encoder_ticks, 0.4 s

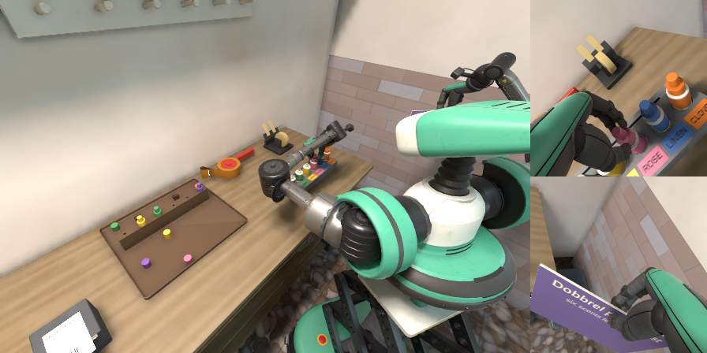R joints 130 87 -73 117 -95 106 -136, 395 -394 342, 0 0 -100, 94 -33 0, 0, tips 15 39 124, 24 52 126, 6 53 125, -10 43 56, -22 42 51. L joints 92 24 -80 95 46 -90 82, 581 14 103, 3 -5 -100, -97 -22 -2, 19, tips 15 -30 124, 24 -66 125, 6 -63 125, -10 -40 58, -21 -40 53. Torso joints 212. Base. Camera -177 538 717, 72 -27 -63, -34 -94 2
3526,3038,1216,3381,964,3259,499,0,15,39,124,24,52,126,6,53,125,-10,43,56,-22,42,51,3092,2319,1140,3134,2575,1028,2982,19,15,-30,124,24,-66,125,6,-63,125,-10,-40,58,-21,-40,53,212,0,0,2048

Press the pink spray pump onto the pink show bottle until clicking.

3524,3036,1215,3378,963,3258,499,0,18,58,117,21,41,121,5,45,121,-10,43,56,-21,42,51,3081,2319,1134,3130,2565,1038,2984,3,16,-48,118,22,-55,122,6,-55,122,-10,-41,57,-21,-41,52,211,0,0,2048
